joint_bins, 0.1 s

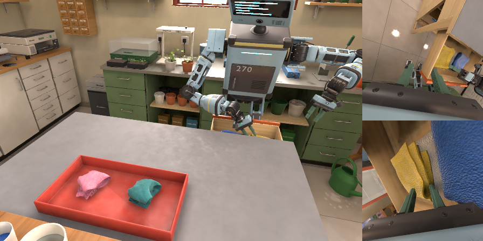R joints 49 27 -71 108 44 -52 73, 336 42 719, 8 65 -76, -8 -76 -65, 35. L joints 123 93 -119 133 -92 58 -133, 335 339 884, 13 -35 -93, 16 -92 36, 46. Torso joints 435. Base. Camera 1543 -146 1476, -85 -18 -50, -22 98 2

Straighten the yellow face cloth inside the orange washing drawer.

128 127 127 126 128 129 127 83 128 128 128 128 128 128 128 106 128 128 128 128
